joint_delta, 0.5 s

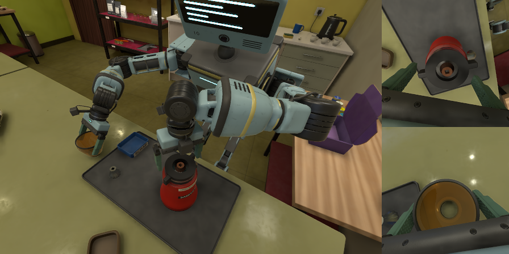R joints 106 49 -75 99 -128 73 54, 654 -285 61, 57 -3 -82, -6 -100 0, 105. L joints 144 23 -99 81 -70 93 -61, 561 112 204, 0 0 -100, -88 47 0, 110. Torso joints 338. Base. Camera 821 310 633, -62 -40 -67, -60 80 7

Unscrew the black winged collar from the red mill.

R500500501500501500499505 L471520487541474466520460 B500500500
